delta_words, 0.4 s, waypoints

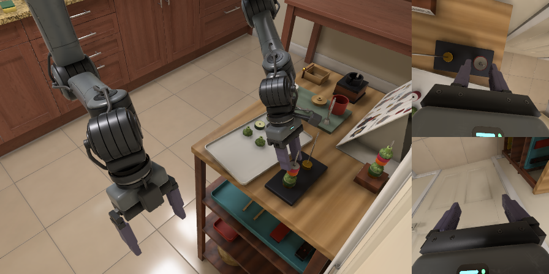R -89 527 287, 23 94 -24, 72 0 69, 94. L 237 644 555, 30 91 -30, -71 0 -70, 42. Base. Camera 760, 0 71 71, 100 0 0

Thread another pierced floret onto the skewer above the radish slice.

R away 1 L left 36 away 69 tipaway 0 open 5 B500500500
